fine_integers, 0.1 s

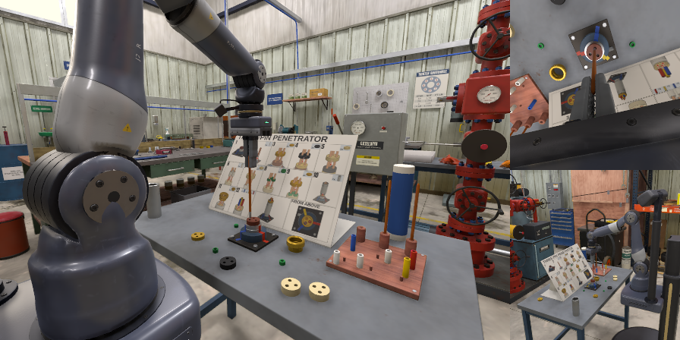R 445 42 223, 0 0 -100, 8 100 0, 5. Base. Camera -39 -364 319, 76 62 -18, 63 -78 -1
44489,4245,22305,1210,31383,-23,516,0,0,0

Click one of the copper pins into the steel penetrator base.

44517,4393,22265,1205,31373,-21,0,-12,0,-4
